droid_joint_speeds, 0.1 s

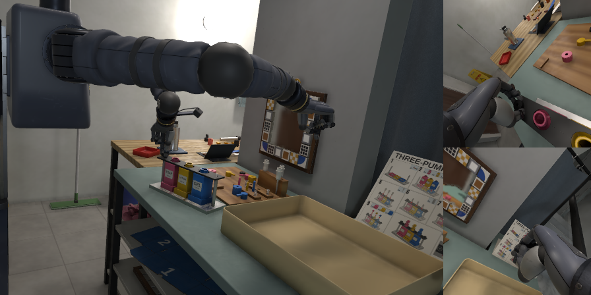R joints 94 62 -97 96 41 -40 61, 686 -332 296, 43 1 -90, 90 -1 43, 0, tips 21 44 80, 18 47 124, 6 44 75, -10 40 66, -22 39 60. L joints 93 18 -115 112 75 -103 167, 433 118 127, 0 0 -100, -31 -95 0, 15, tips 16 -32 124, 24 -62 125, 6 -63 124, -10 -40 61, -21 -39 56. Torso joints 789. Base. Camera -91 -1023 456, 54 81 -22, 84 -53 12

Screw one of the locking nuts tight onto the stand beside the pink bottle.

[-0.01, -0.02, 0.00, -0.03, 0.01, 0.02, -0.01, 1.00, 0.000, 0.000, 0.000, 0.000, 0.000, 0.000, 0.000, 0.000, 0.000, 0.000, 0.000, 0.000, 0.000, 0.000, 0.000, 0.29, 0.27, -0.43, 0.70, -1.07, 0.65, -1.20, 0.99, 0.000, 0.000, 0.000, 0.000, 0.000, 0.000, 0.000, 0.000, 0.000, 0.000, 0.000, 0.000, 0.000, 0.000, 0.000, 0.002, 0.000, 0.000, 0.00]
